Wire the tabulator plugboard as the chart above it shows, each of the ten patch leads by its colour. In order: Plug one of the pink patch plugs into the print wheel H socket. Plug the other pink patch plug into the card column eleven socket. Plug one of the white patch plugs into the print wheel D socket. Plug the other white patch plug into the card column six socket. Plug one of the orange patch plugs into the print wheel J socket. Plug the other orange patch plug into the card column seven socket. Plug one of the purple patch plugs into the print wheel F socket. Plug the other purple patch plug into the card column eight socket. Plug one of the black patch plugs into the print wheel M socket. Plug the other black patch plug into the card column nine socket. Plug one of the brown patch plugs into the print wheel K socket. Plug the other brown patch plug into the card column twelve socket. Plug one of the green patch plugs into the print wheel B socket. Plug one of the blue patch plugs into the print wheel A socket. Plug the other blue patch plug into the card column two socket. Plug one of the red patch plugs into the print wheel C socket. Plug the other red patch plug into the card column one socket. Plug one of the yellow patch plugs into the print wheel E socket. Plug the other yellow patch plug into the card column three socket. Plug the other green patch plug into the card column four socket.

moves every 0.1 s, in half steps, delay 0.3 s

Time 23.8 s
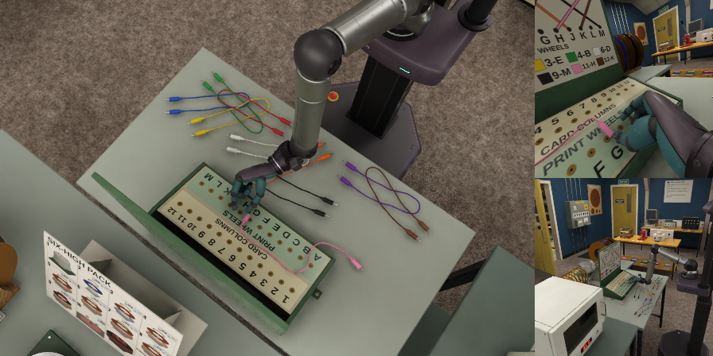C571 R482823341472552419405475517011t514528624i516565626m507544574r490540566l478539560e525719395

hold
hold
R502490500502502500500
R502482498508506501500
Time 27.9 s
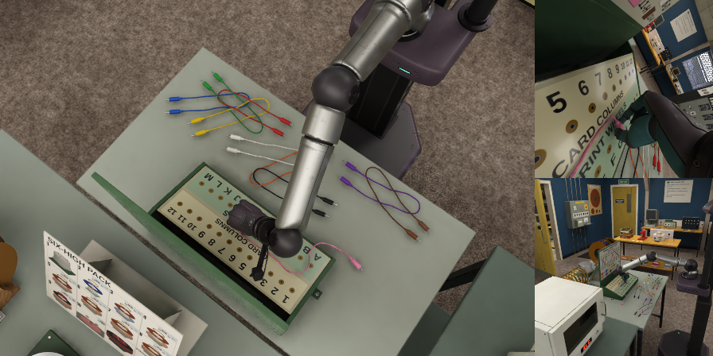C571 R483821331503595530408491539003t515533625i516558626m507544574r490540566l478539560e535734383

Rt502519493i503482492m500500497l501500497
Rm500500497r500500497
Ri503483493m500500497r500500497l501500497
Rm500500497r500500497
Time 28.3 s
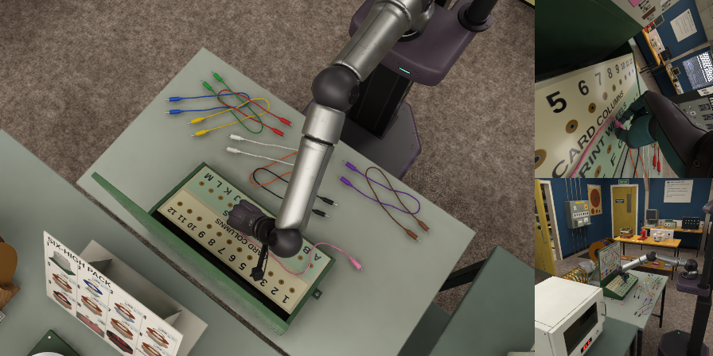C571 R483821331503595530408491539000t515534624i516556625m507544572r490540564l479539558e535734383

Rm500500497r500500497l500500498
Rm500500497r500500497l500500498
hold
Rm500500497r499501497l500501498
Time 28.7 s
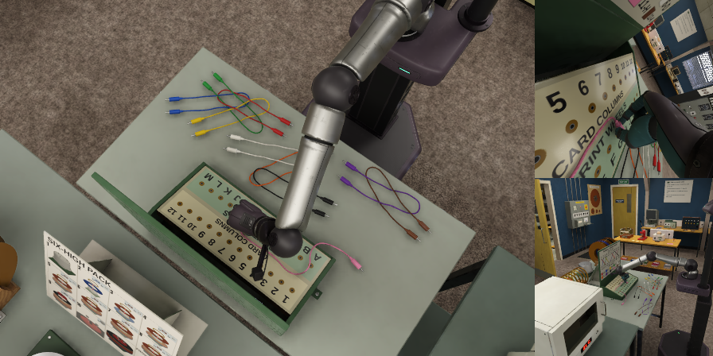C571 R483821331503595530408491539000t515534624i516556625m507544568r491540561l479539555e535734383

R501492504498506498500
R501480504495518495500
R506454503493522495500m500501498r500501499l500501499
R514426502
R538400499496508499500
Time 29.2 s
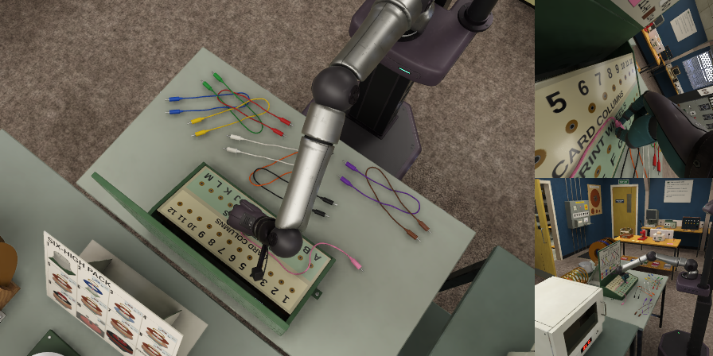C571 R484821332504595530409491540000t515534624i516556625m507544564r490541557l479540552e535734383

R571384497497502504500r500502499l500501499
R602380494497500508500
R624386491494500513500
R637394490491500519500e568394507
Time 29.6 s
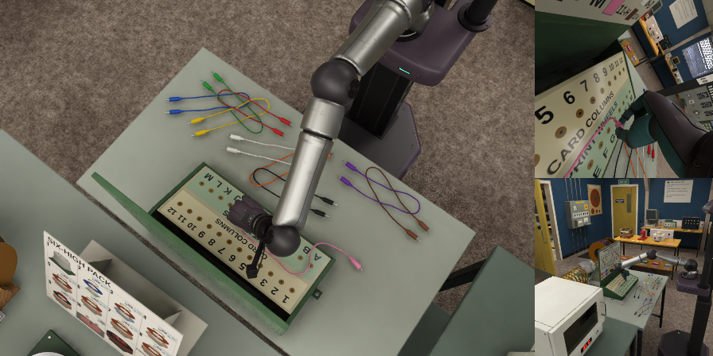C571 R487809331508596526413494548001t515534624i516556625m507545563r490541557l478541551e536723385

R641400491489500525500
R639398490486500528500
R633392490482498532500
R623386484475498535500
